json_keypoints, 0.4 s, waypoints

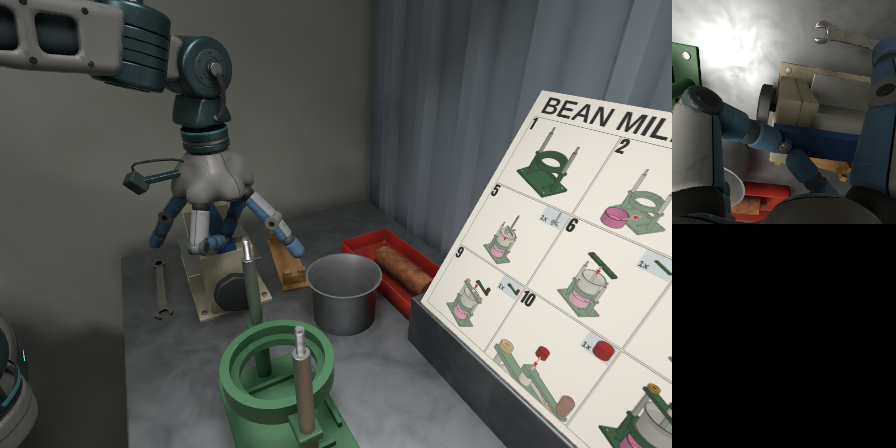R 482 -2 114, 0 0 -100, 64 77 0, 14, tips 0 -16 126, 113 0 147, 0 16 126, -113 0 147. Base. Camera 366 -527 431, 45 75 -48, 85 -52 -2
{"arm": {"points": [482.4, -1.4, 234.2, 471.7, -14.4, 114.2, 493.3, 11.4, 114.2], "thumb": [0.0, -16.4, 126.3], "index": [112.9, 0.0, 147.0], "middle": [0.0, 16.3, 125.9], "ring": [-112.8, 0.0, 147.0]}, "base": [0.0, 0.0, 0.000]}

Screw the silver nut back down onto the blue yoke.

{"arm": {"points": [482.6, -1.6, 234.8, 486.7, -19.5, 114.8, 478.6, 16.6, 114.8], "thumb": [0.0, -17.8, 126.8], "index": [123.2, 0.0, 139.1], "middle": [0.0, 17.4, 126.4], "ring": [-123.2, 0.0, 139.1]}}
